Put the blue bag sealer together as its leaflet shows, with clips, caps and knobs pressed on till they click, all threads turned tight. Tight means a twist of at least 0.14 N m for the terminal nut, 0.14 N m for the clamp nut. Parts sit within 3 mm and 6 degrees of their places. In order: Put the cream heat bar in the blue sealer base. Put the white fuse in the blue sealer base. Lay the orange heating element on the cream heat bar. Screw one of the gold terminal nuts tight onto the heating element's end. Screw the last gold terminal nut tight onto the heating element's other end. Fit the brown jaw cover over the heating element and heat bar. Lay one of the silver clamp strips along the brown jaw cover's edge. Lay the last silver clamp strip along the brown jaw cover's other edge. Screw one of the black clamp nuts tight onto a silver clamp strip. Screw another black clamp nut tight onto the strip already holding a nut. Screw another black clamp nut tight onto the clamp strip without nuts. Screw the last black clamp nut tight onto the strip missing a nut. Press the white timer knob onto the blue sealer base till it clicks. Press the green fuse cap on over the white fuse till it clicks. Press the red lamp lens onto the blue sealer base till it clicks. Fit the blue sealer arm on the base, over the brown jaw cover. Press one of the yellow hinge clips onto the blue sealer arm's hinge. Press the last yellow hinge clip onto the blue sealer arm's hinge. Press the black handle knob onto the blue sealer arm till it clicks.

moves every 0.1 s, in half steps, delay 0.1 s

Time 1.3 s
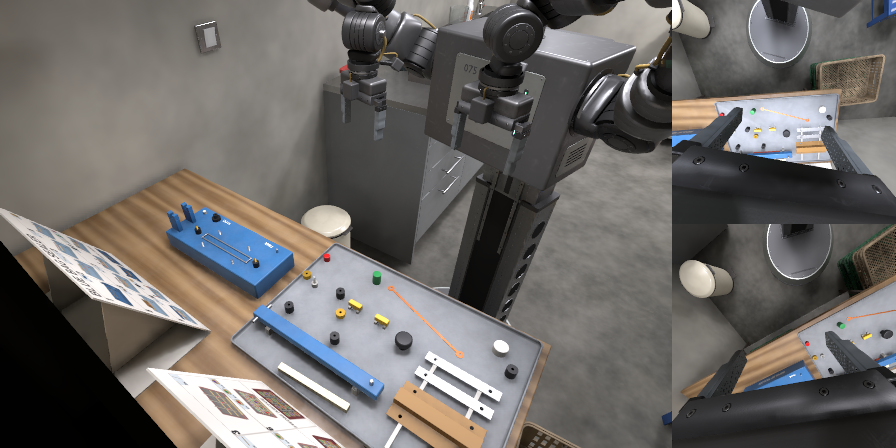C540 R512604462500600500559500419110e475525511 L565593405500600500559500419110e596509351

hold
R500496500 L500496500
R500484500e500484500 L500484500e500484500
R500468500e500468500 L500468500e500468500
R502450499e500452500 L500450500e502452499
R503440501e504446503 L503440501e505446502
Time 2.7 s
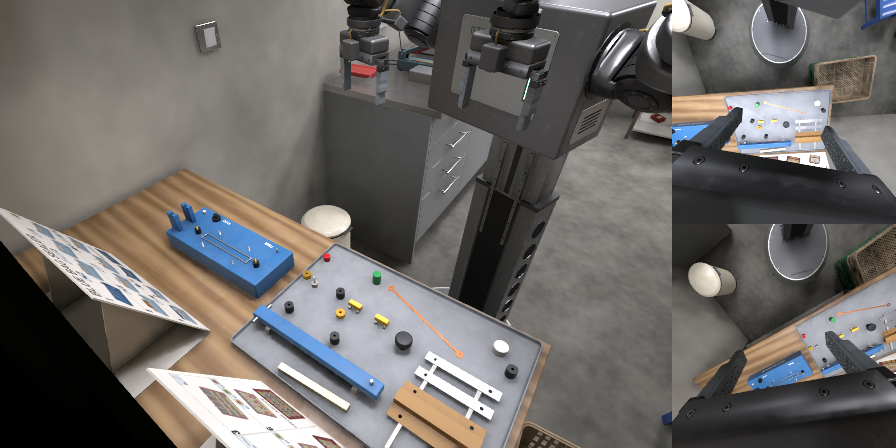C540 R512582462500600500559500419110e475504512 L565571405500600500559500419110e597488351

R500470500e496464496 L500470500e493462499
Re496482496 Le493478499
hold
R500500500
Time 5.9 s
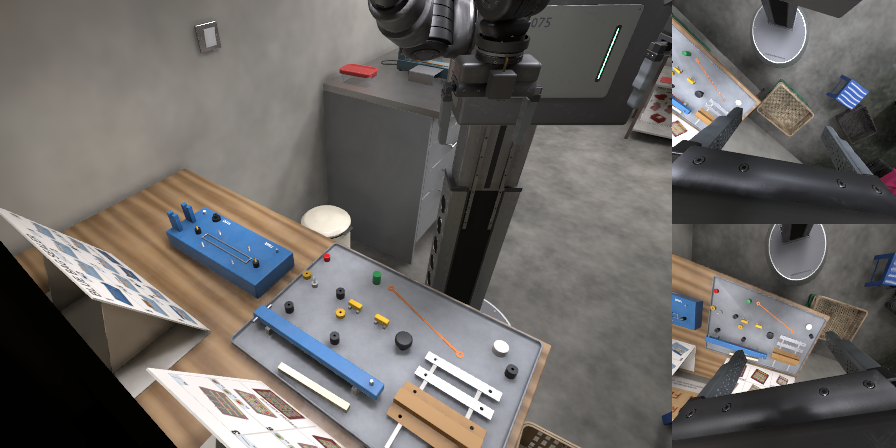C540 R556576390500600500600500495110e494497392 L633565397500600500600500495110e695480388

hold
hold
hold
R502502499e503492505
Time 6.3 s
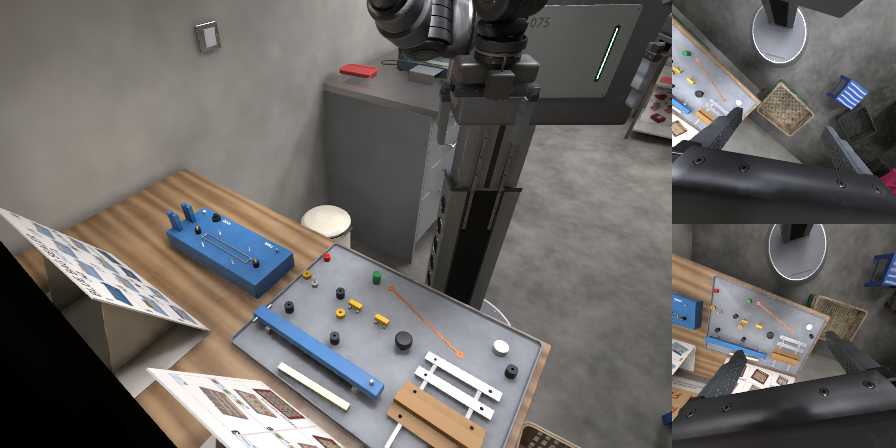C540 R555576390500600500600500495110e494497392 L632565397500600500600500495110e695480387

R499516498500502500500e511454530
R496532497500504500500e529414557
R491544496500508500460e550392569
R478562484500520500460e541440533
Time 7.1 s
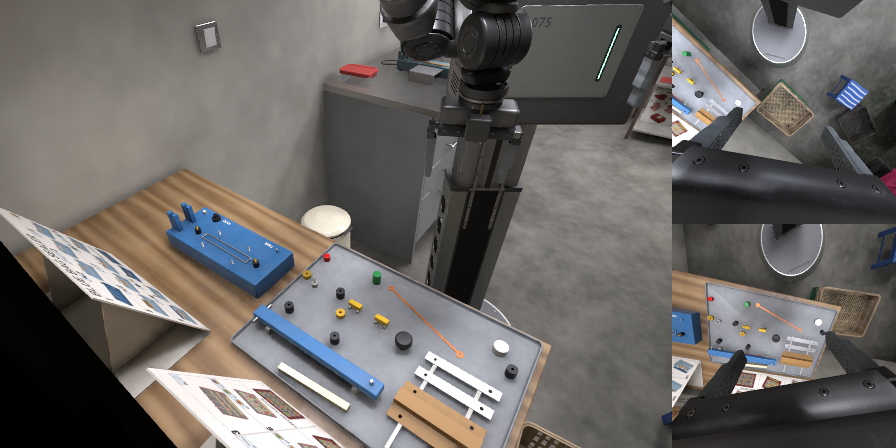C540 R550593385500600500597500475110e498489396 L634565397500600500600500495110e695480387

R413602430498574501500e421632477
R416594431498578501460e429622493
R417590430499580503460e442606500
R416588426499582503460
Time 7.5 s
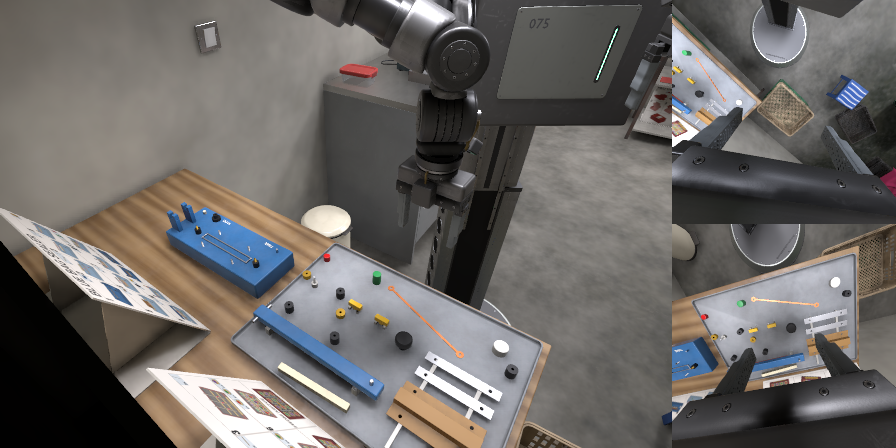C540 R534613372501600501575500434076e484514390 L632565396500600500600500495110e695481387

R410590420499582503460
R407590417498584501471
R406590420498584501500e477586503
R410588424498582501500
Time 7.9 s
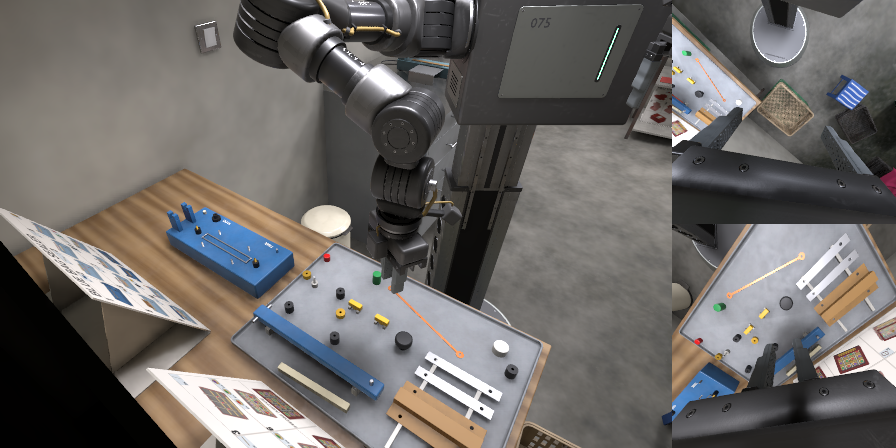C540 R518630358500600501531501405018e477530391 L633565397500600500600500495110e695481387

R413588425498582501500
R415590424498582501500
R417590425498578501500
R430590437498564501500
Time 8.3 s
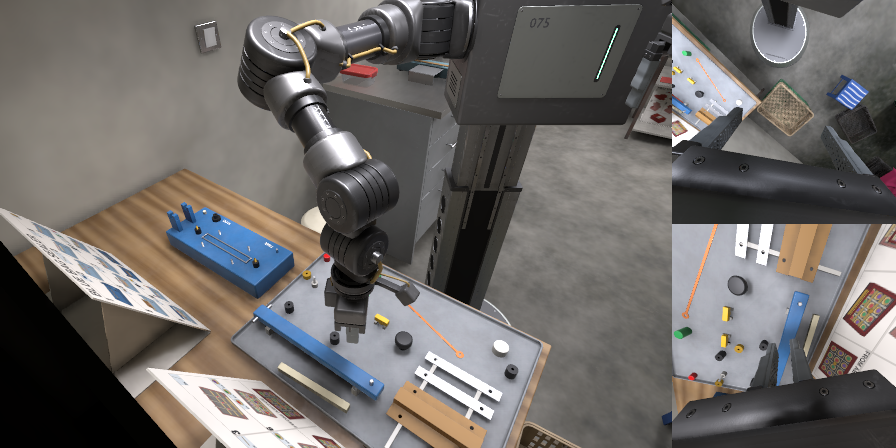C540 R501646344500600501479501402018e477544389 L633565397500600500600500495110e695480387

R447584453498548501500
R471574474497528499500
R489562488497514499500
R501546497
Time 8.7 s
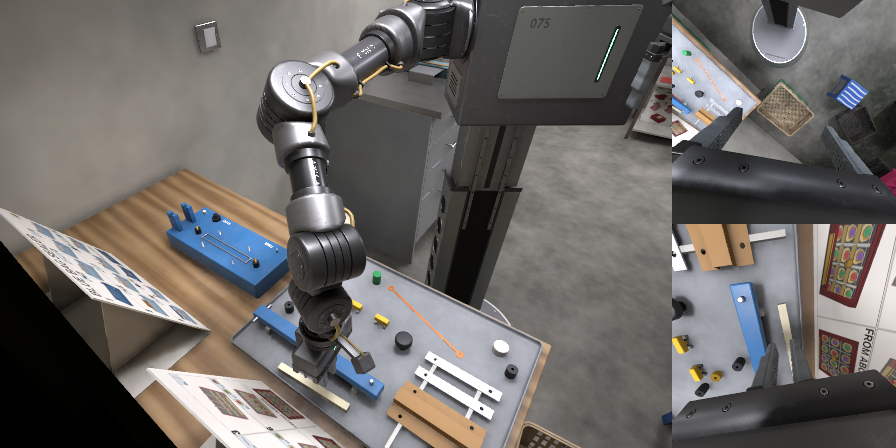C540 R490663335500600501448501415018e483557384 L632565396500600500600500495110e695481387

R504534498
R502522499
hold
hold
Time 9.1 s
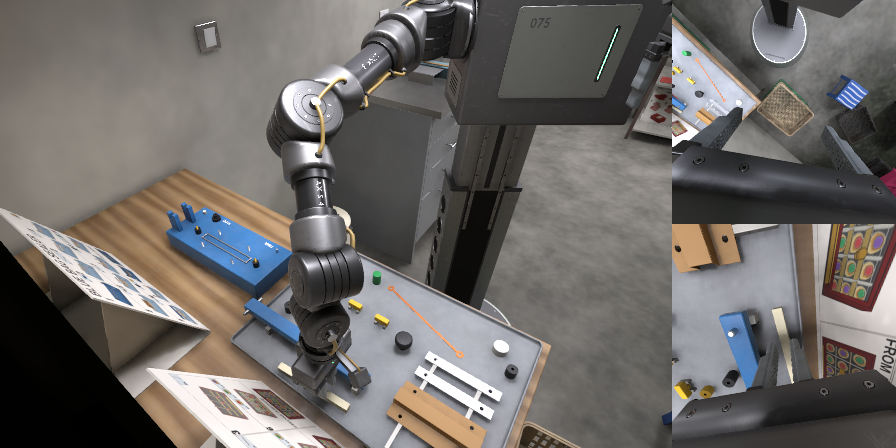C540 R490670334500600500446500416018e485563383 L633565397500600500600500495110e695481387

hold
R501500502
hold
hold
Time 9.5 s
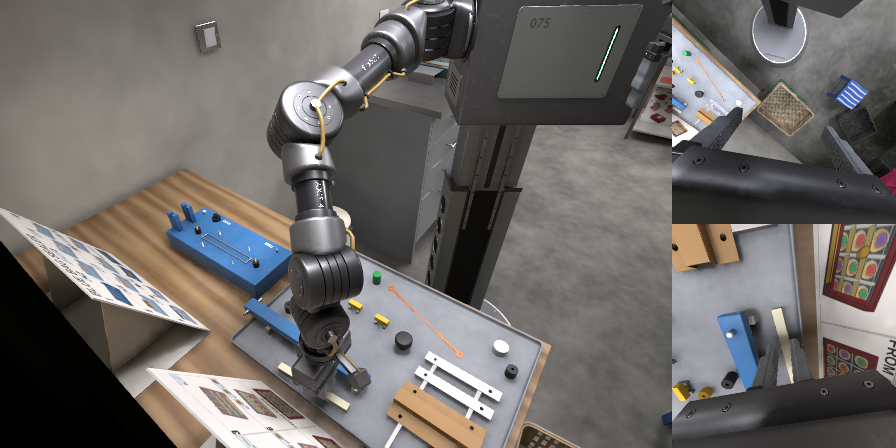C540 R490670334500600500446500416018e485563383 L633565397500600500600500495110e695481387

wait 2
R496504502
R493506504
R491510505
R491508505
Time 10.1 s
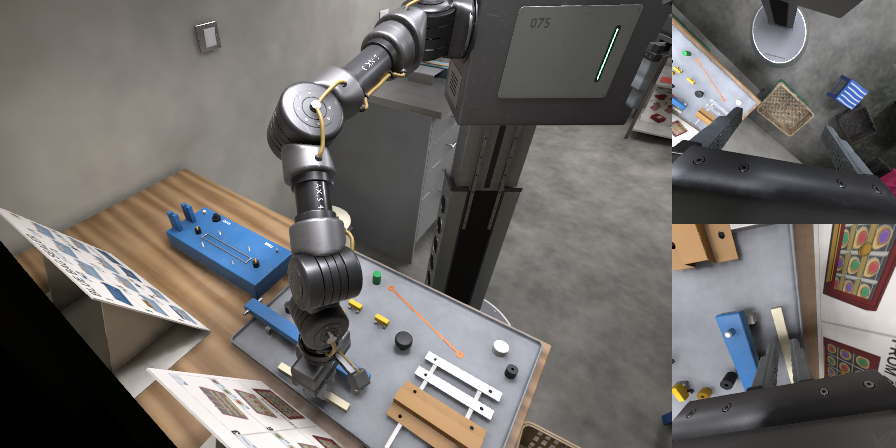C540 R489671335500600500446500416018e485564384 L633565397500600500600500495110e695481387

R492510506
R493508504
R495510503
R498512501
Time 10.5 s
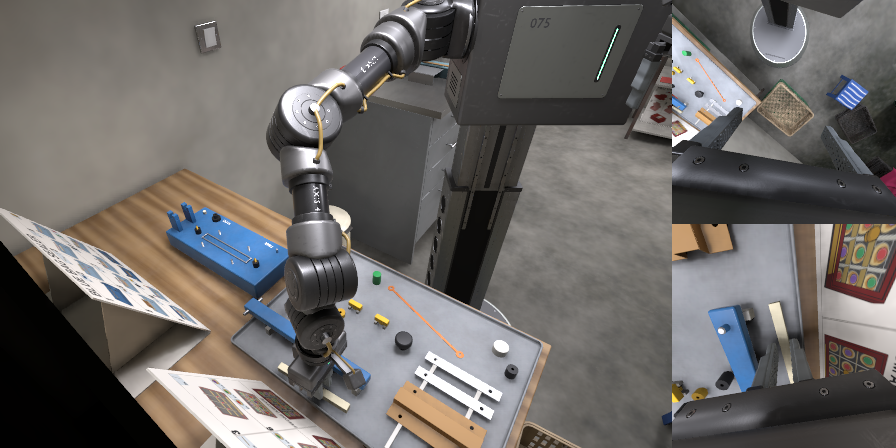C540 R488673335500600500446500416018e484565384 L633565397500600500600500495110e695481387

R501514502
R501514502
R500510500
hold
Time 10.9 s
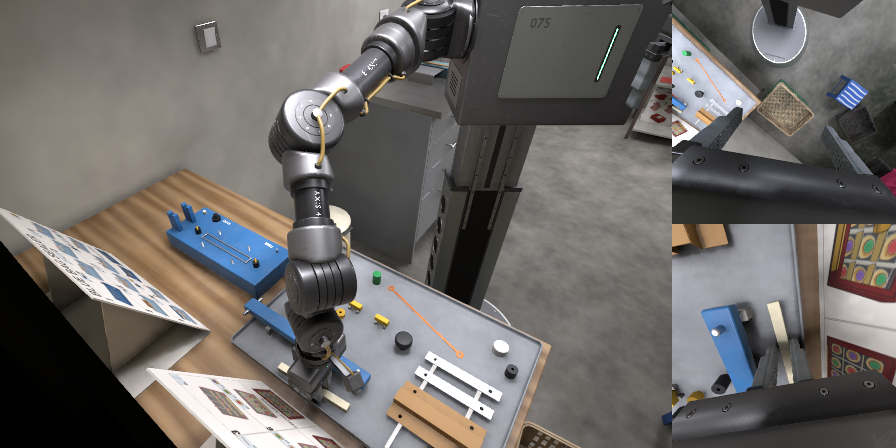C540 R488675336500600500446501416018e485567384 L633565397500600500600500495110e695481387

R500500500498500501500
R500500500498500501482
hold
hold
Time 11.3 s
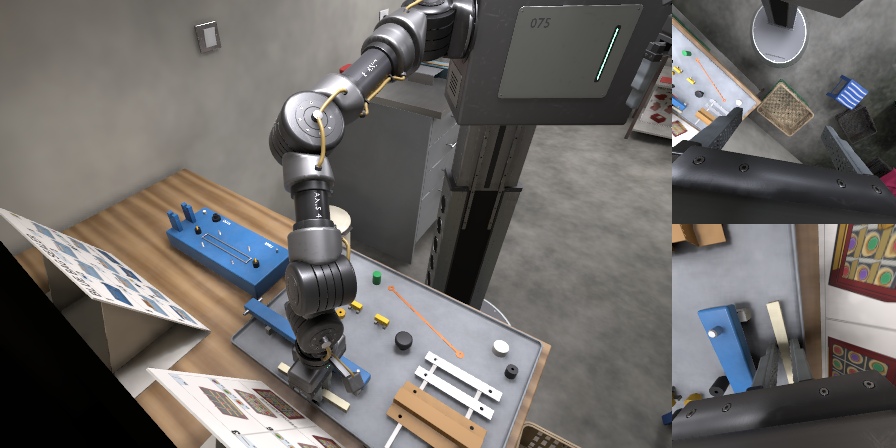C540 R488676336500600500446500416017e485567384 L633565397500600500600500495110e695481387

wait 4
R500498500
R500486500
R499472503500502500500
R489454514500516500500
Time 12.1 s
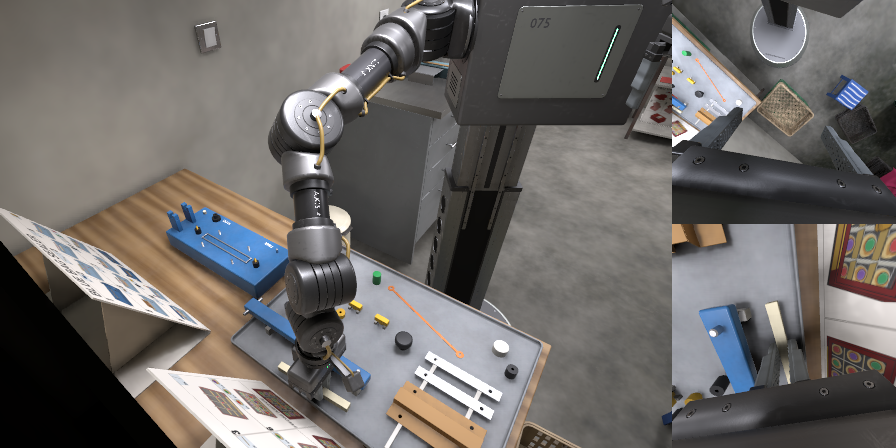C540 R488675336500600500446500416013e485567384 L633565397500600500600500495110e695481387

R474446533499534503500
R453442562499562503500
R434446587497586504500
R419452606498604505500
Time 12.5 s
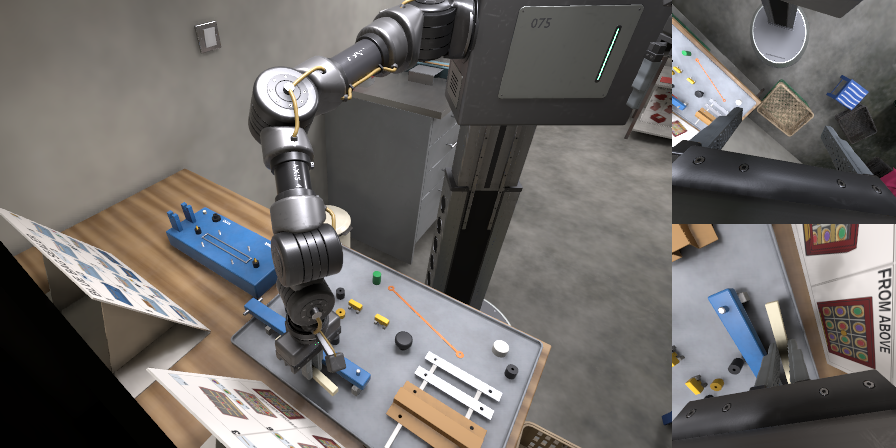C540 R482665343498600499426498433013e476560391 L633565396500600500600500495110e695481387

R412458614499612507500e417476607
R411466617501618506500e431478607
R412468619501620506500e440482602
R412472619504620507500e450486601
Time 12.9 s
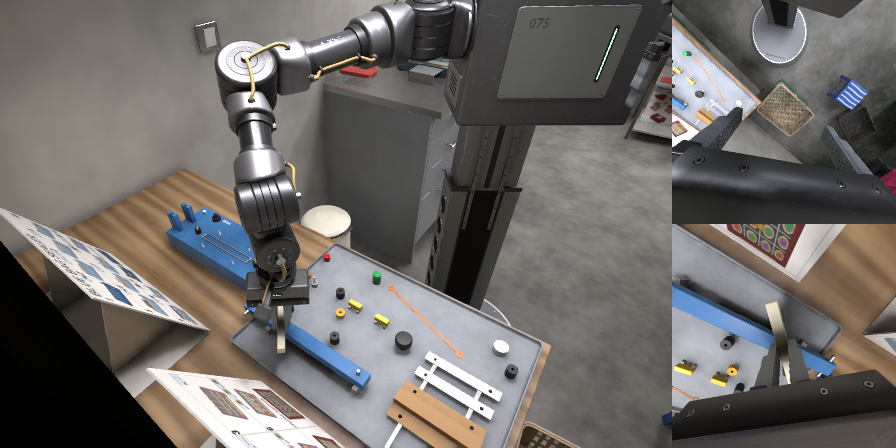C540 R466657364494600501400494500013e460556411 L632565397500600500600500495110e695481387

R412478619505618506500e459490597
R411480621505620506500e466490591
R412484623507622505500
R415486619508620503500
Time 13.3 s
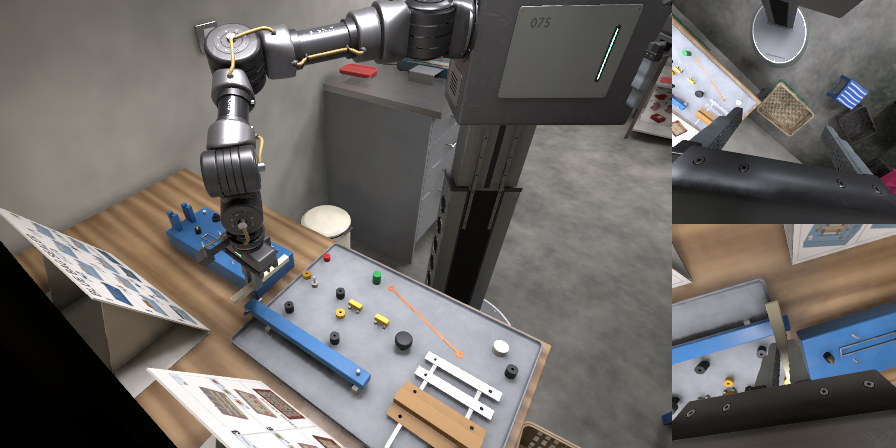C540 R449653386493599509428489569013e452553430 L633565397500600500600500495110e695480387

R415490619508620503500
R415496619507620501500
R418500618509618500500
R423508609508610498500
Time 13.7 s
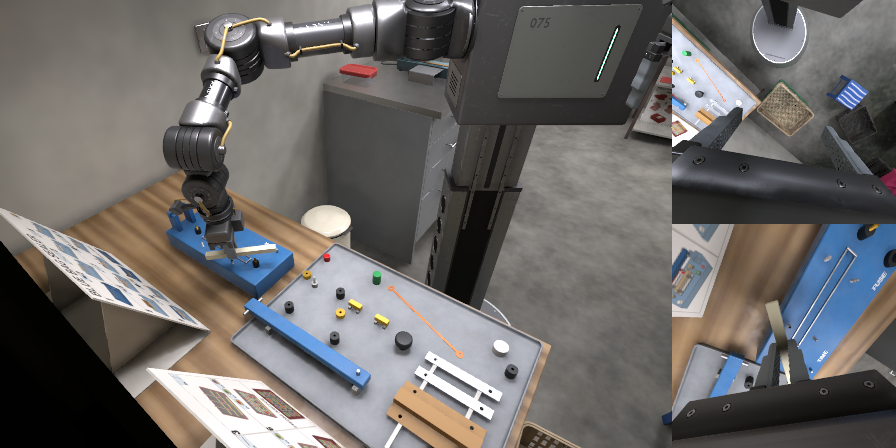C540 R433652409502599516498485599013e448552446 L633565397500600500600500495110e695481387

R434516592506594499500
R451528567504568498500
R468532543502546499500
R484530522502522499500
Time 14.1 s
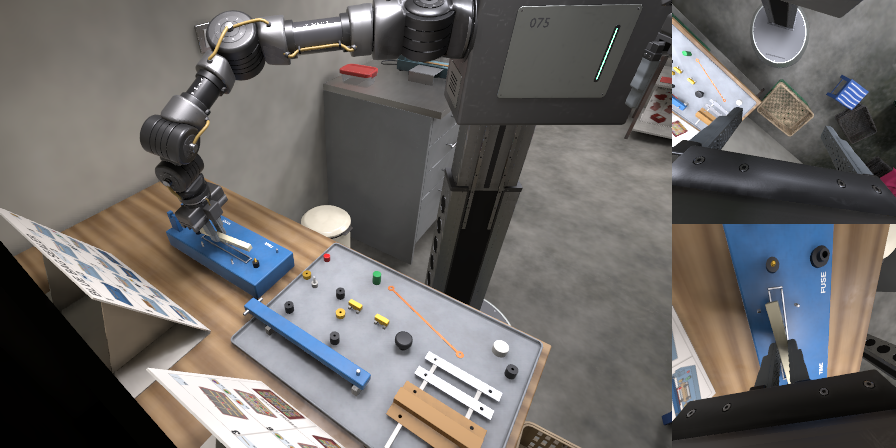C540 R422656425513598515551481584013e448552452 L632565397500600500600500495110e695481387

R496522509
R501512502
R502506499
hold
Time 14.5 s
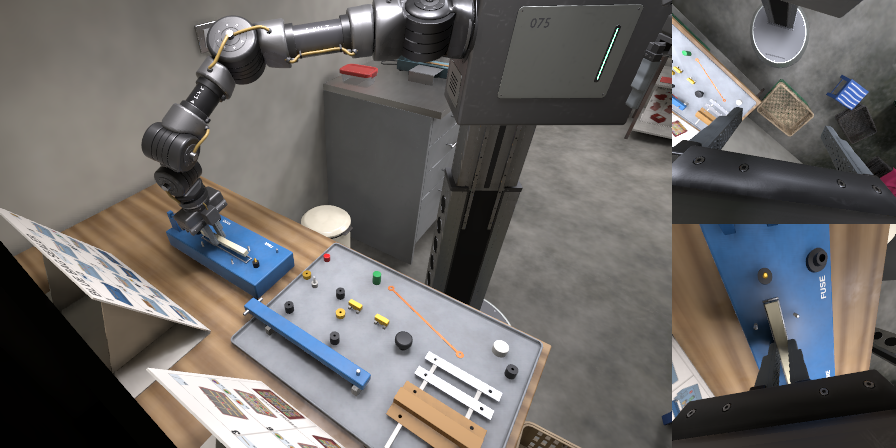C540 R421660427514598515557480580013e448554451 L633565397500600500600500495110e695480387

R500500500
hold
hold
R500500500500502500500
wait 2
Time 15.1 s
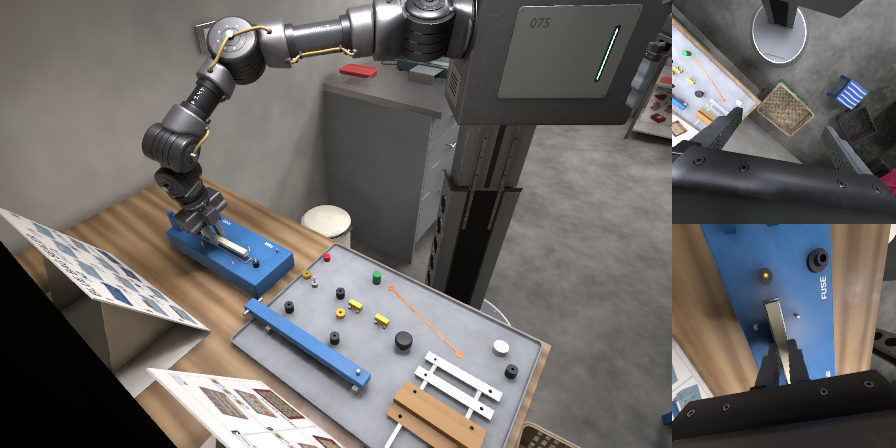C540 R421660427514598515557480580013e448554450 L632565397500600500600500495110e695480387

hold
R504500498
R506504499
R506506499
R503508501
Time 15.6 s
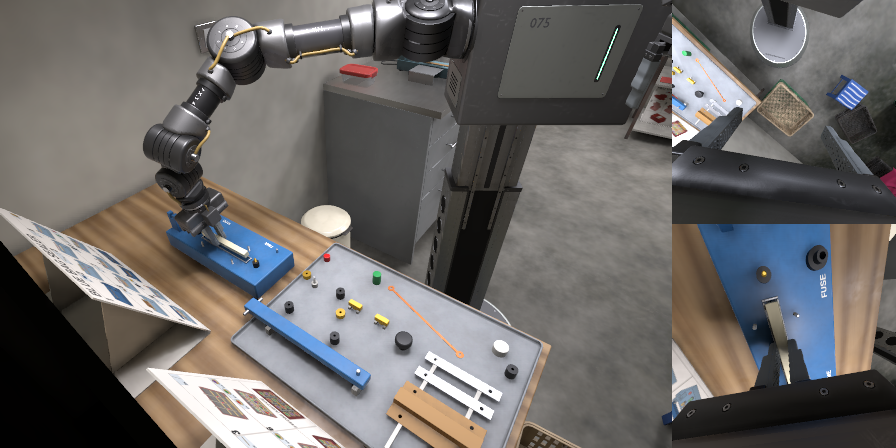C540 R421660427514598515557480580013e448554450 L632565397500600500600500495110e695480387

R498506501
R496502502
R496500500501502502500
R497502499500502504500
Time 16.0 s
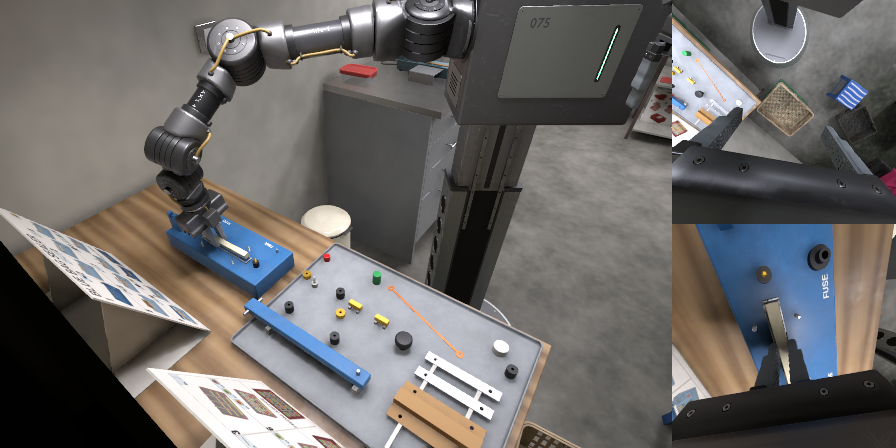C540 R421661427514598515557480580013e448555450 L632565397500600500600500495110e695480387

R499502498496500509500
R501502502491500513500
R501502502485500514500
R501500502482500514500
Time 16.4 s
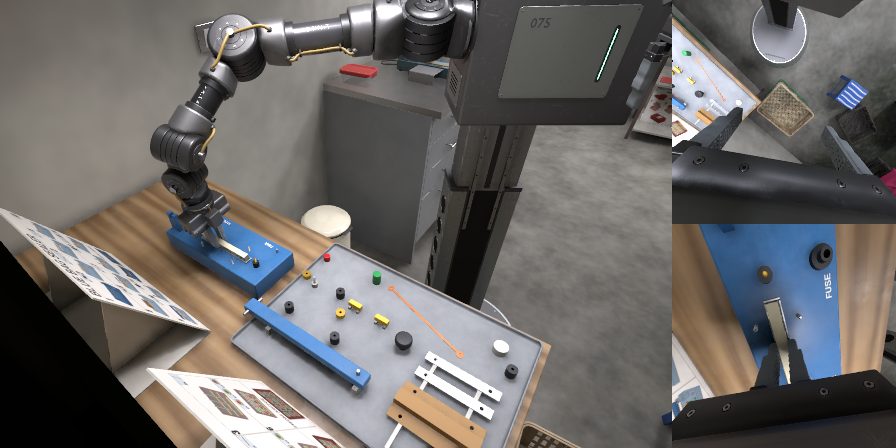C540 R421662427508599511559486580013e448553453 L633565397500600500600500495110e695480387

R500500500483500511500
R500500500485500510500
R503502501490500507500
R503504501
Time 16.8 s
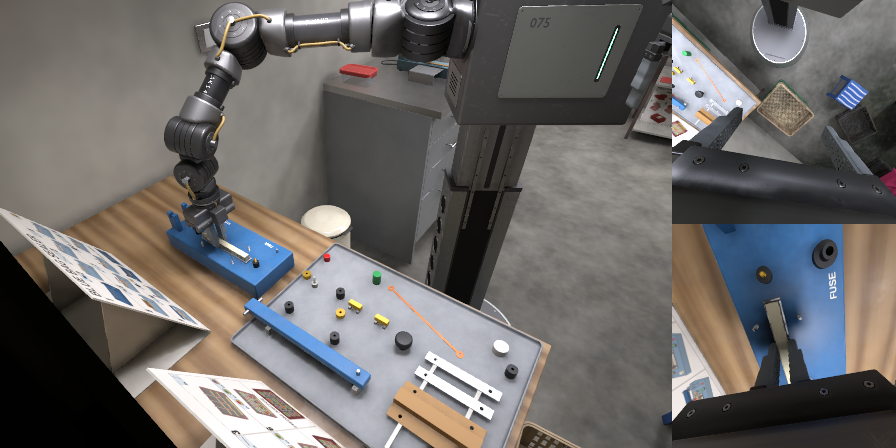C540 R421662427501600501559499581013e447550462 L633565397500600500600500495110e695481387

hold
hold
hold
hold
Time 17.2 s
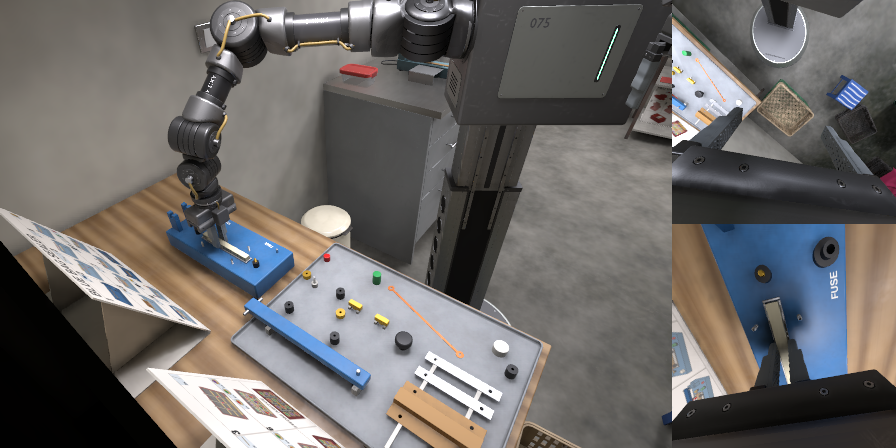C540 R421663427500600500559500581013e447550463 L632565397500600500600500495110e695481387

R500498500500500500510
R500498500500502500509
hold
hold
hold
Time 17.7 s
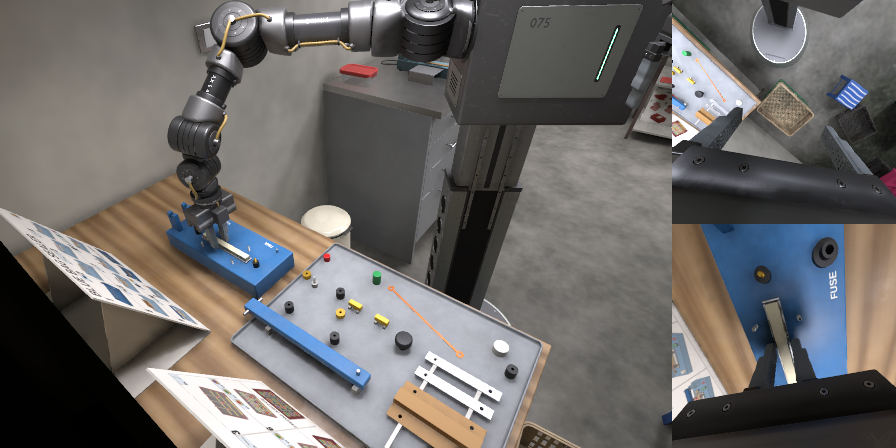C540 R421663427500600500560500580022e447550463 L633565397500600500600500495110e695480387

hold
R501488502
R506476499
R525466492
R552466478e503496523
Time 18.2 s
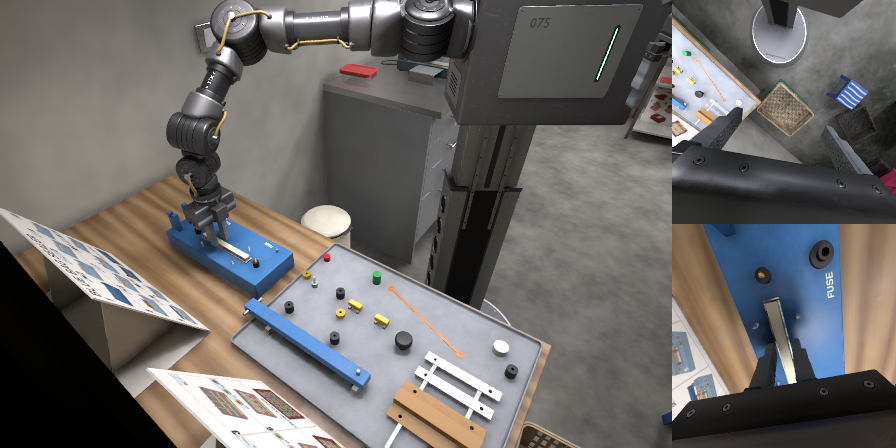C540 R421660427500600500560500580022e448549465 L632565397500600500600500495110e695480387

R588474466e502500517
R617486452
R635498447500502500500
R642508444
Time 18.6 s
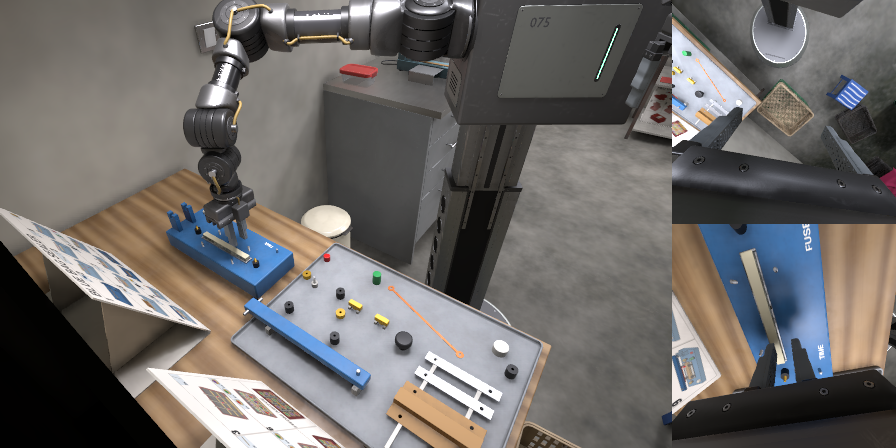C540 R438656420499600500560501580022e448548468 L633565397500600500600500495110e695480387

R640516445501502497500
R638520446501502497500
R633528448
R624534453500502500500
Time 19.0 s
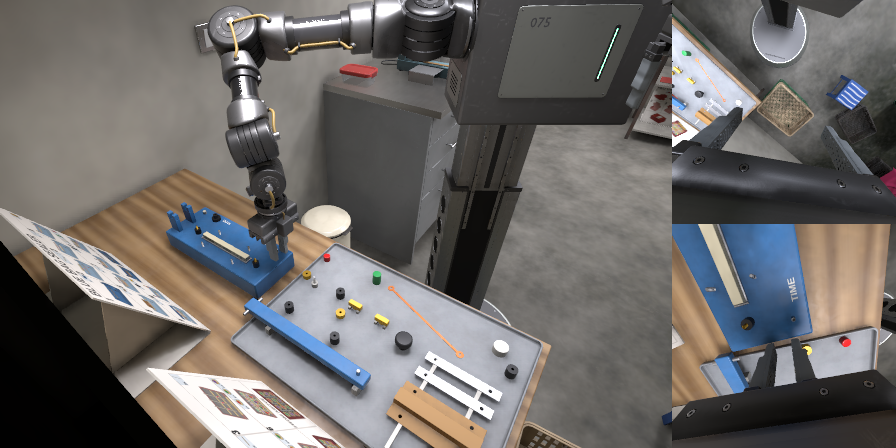C540 R464659409500600500561500579022e447551457 L633565397500600500600500495110e695480387

R596538463
R563536475
R532526488e507510461
R512512496499500498500e504502482
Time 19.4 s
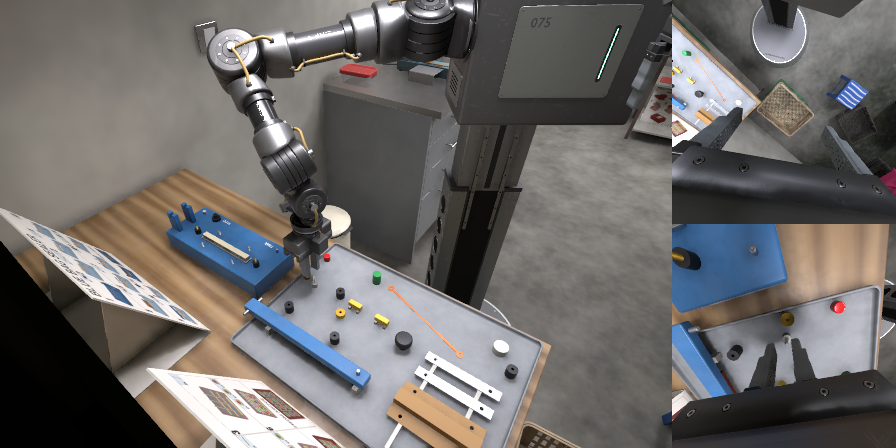C540 R481666403499600500561500579022e449557441 L633565396500600500600500495110e695480387

hold
hold
hold
R503506501
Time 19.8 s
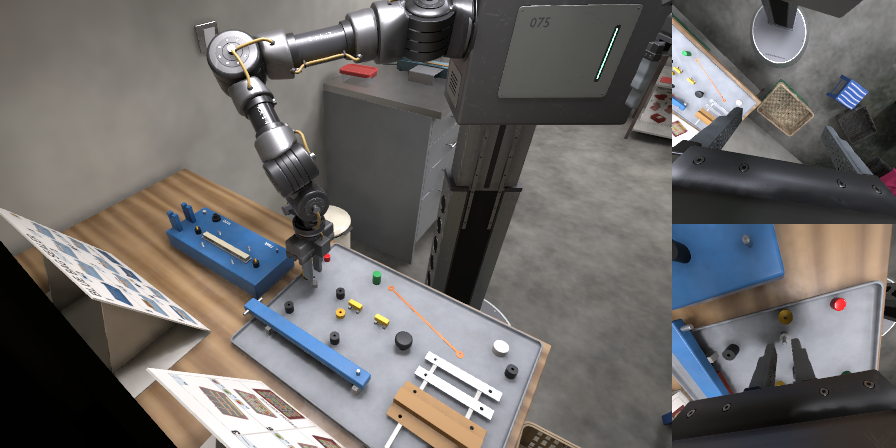C540 R481666403500600500562500579022e450557438 L632565397500600500600500495110e695480387

R504514500
R503526501
R500530500
R500524500
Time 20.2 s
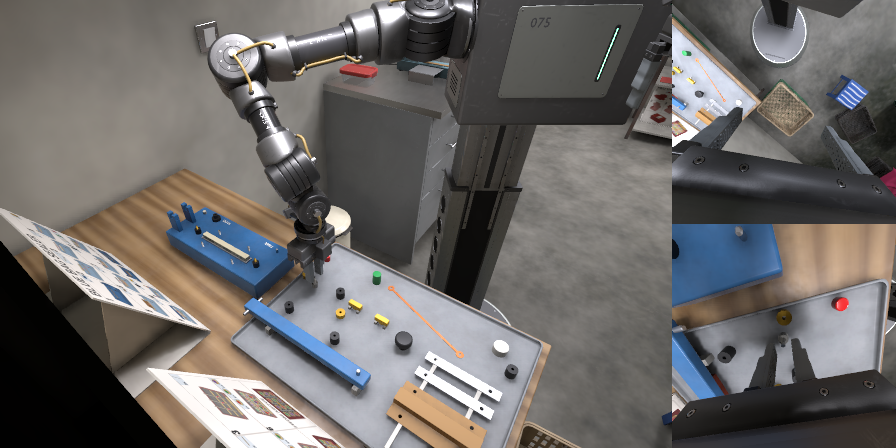C540 R482670403500600500562500579022e450559437 L633565397500600500600500495110e695480387

hold
hold
R500498500500500500478
hold
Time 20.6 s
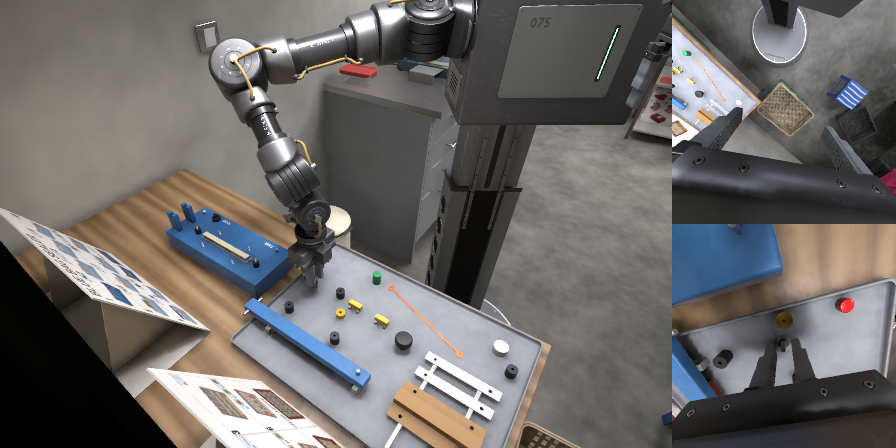C540 R482672403500600500561500579022e451560436 L633565397500600500600500495110e695480387

hold
hold
hold
hold
R500484500
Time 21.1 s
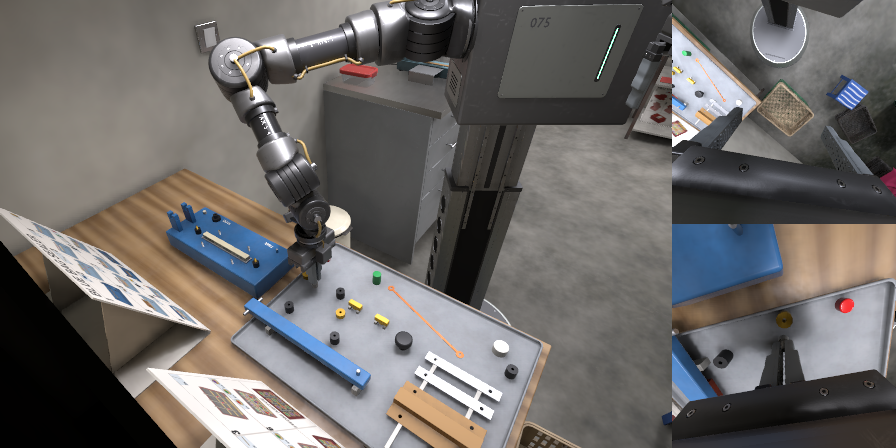C540 R482672403500600500561500579005e451560436 L633565397500600500600500495110e695480387

R496466502
R483448506
R462442517
R429442532
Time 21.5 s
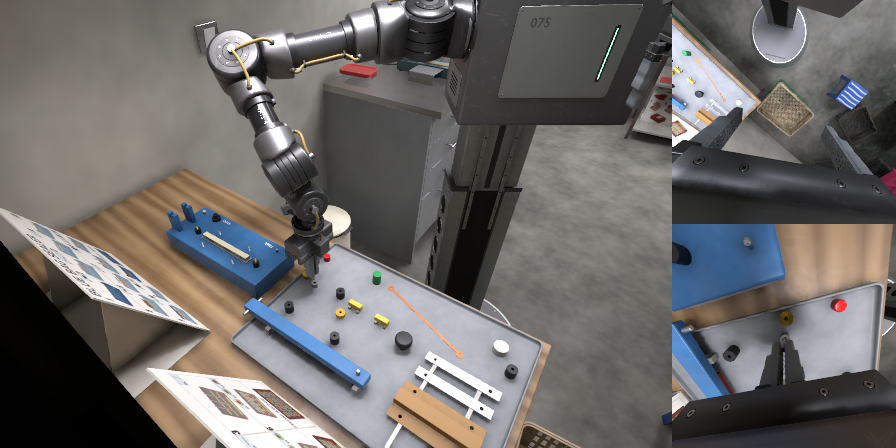C540 R480665403500600500562500579005e450557439 L633565397500600500600500495110e695480387

R399444544
R380452556
R378460564
R379468570
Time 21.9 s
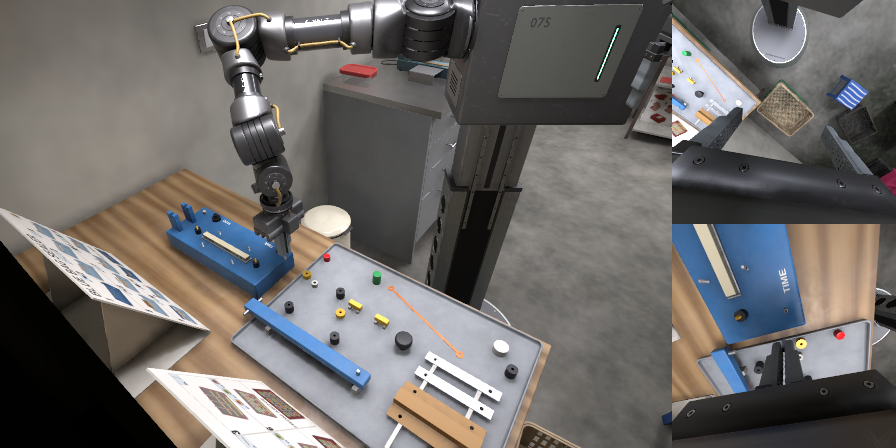C540 R462655412500600500561500579005e447551457 L633565397500600500600500495110e695480387

R381472576501502502500e507480589
R383476579e509486580
R387480586e513490570
R390486594
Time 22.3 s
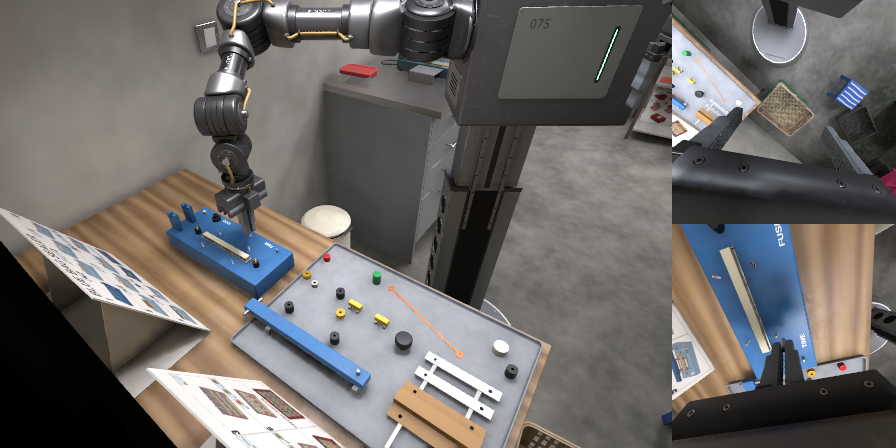C540 R440650426500600500562500578005e449547474 L633565397500600500600500495110e695481388

R392490597
R401496597
R413502593
R433512576
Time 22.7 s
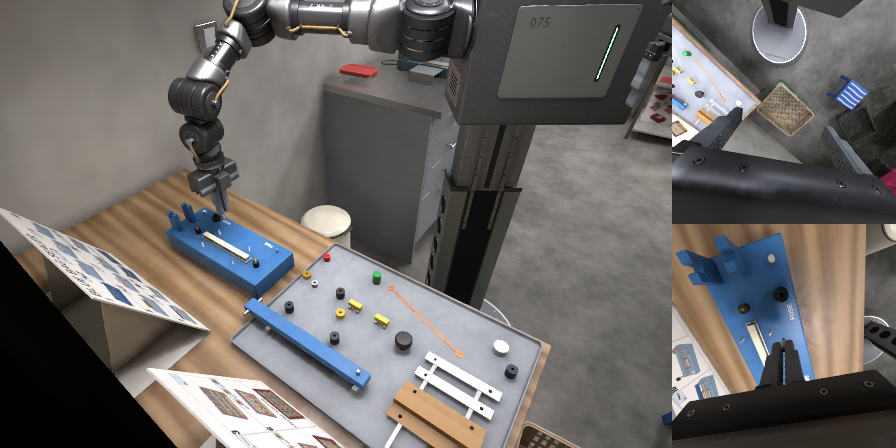C540 R420649444500600500562500578005e451544483 L632565397500600500600500495110e695480387

R454520555
R476524528
R490520512
R500514500
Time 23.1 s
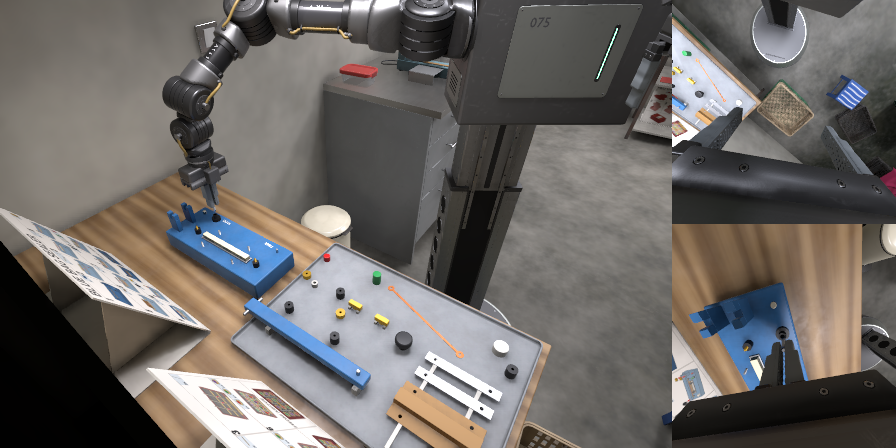C540 R412652454500600500562500578005e451544484 L632565397500600500600500495110e695480387

hold
hold
hold
R500500500
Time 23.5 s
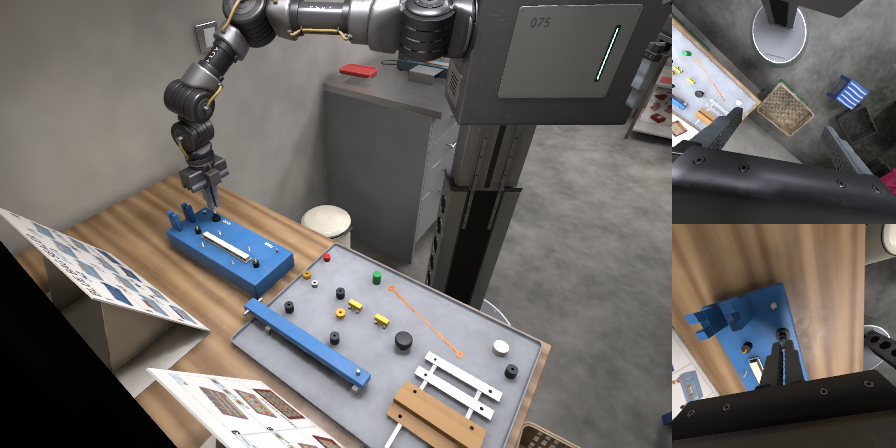C540 R412654453500600500562500578005e451544483 L633565397500600500600500495110e695480387

hold
hold
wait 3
R500502500
R497506499
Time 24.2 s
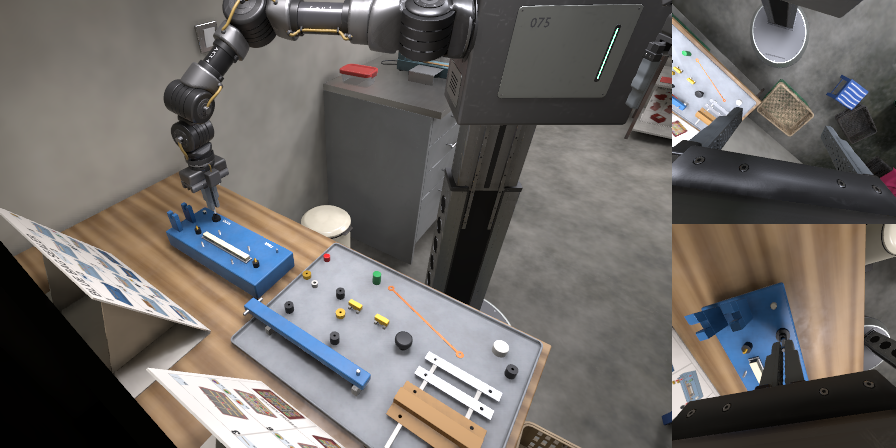C540 R412654453500600500562500578005e451544483 L633565397500600500600500495110e695480387

R497508499
R500512500
R500512500
R500514500
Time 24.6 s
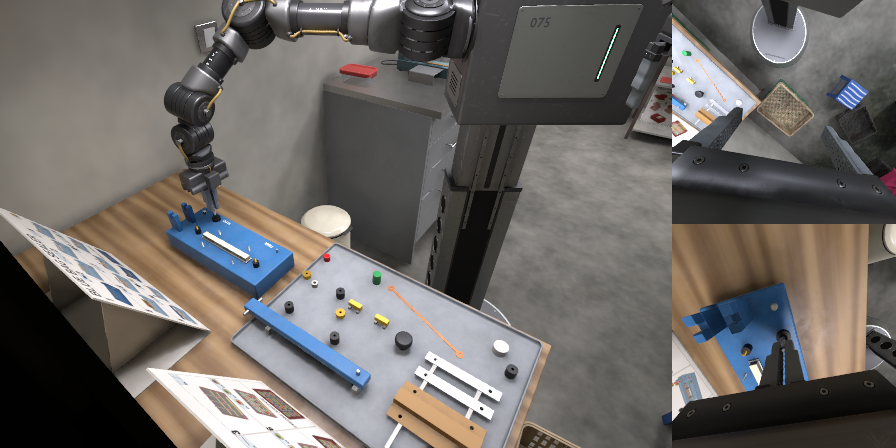C540 R412656453500600500562500578005e450545482 L633565397500600500600500495110e695480387

R500512500e500510496
R500512500e499512498
R501512502
R500510500
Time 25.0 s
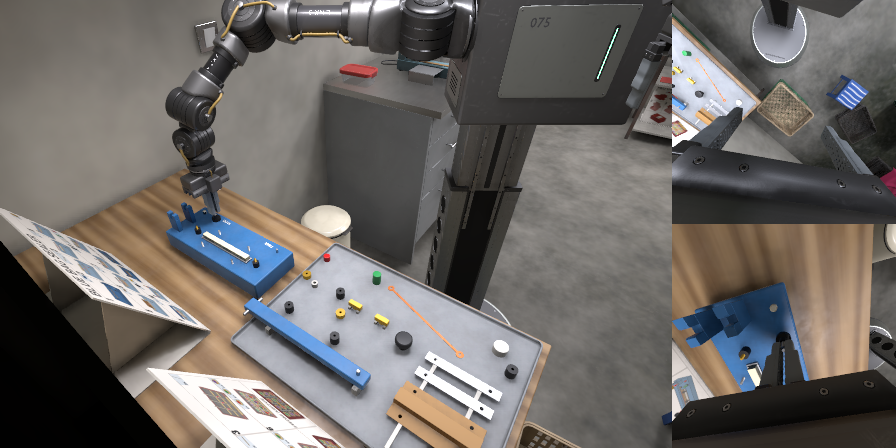C540 R412658453500600500562500578005e450547481 L633565397500600500600500495110e695480387

hold
hold
hold
R500500500500500500510
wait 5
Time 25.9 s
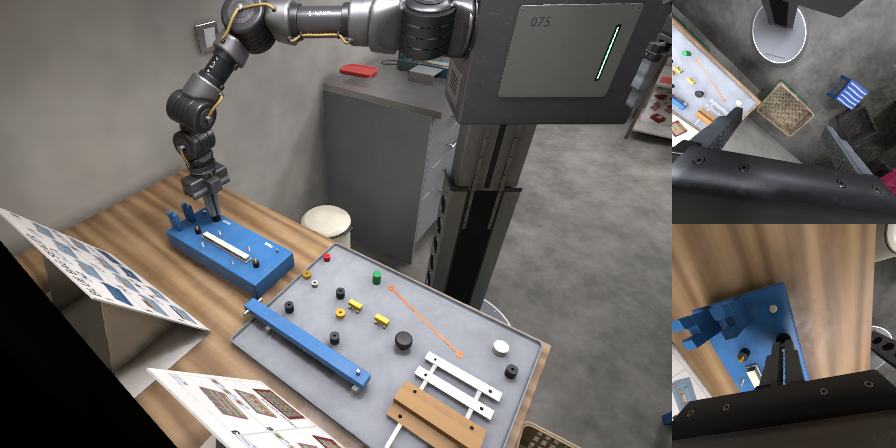C540 R412659453500600500562500578005e450547480 L633565397500600500600500495110e695480387

hold
hold
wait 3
R501486502
R505474497
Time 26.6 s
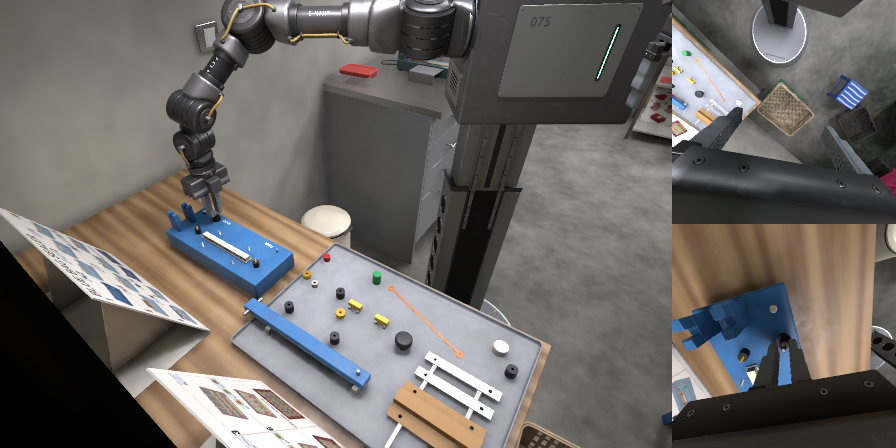C540 R412659453500600500562500578015e450547480 L633565397500600500600500495110e695480387

R529468486500502500500
R560474467500504500500
R593484449500506500500
R617492434500508500500
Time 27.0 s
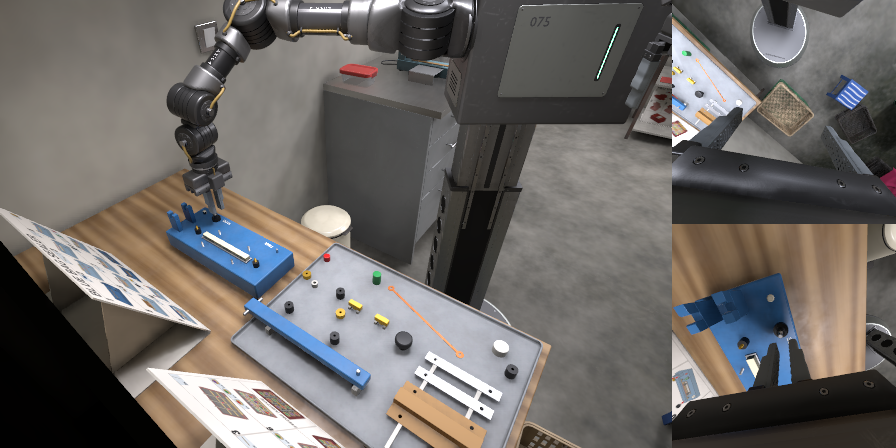C540 R416654451500600500563500578015e451545484 L632565397500600500600500495110e695480387

R628502426499508498500e498508496
R631506427499508498500e496514479
R631510427499508498500e488518459
R631512427499510498500e484516438
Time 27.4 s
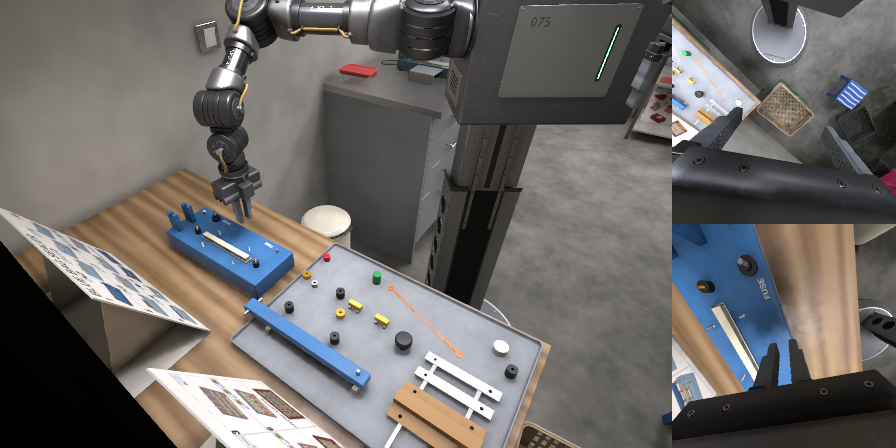C540 R439654438499600500567500574015e451546484 L633565397500600500600500495110e695480387

R631514427502510499500e483518417
R631516427502510499500
R630514425500508500500
R631518427499508498500
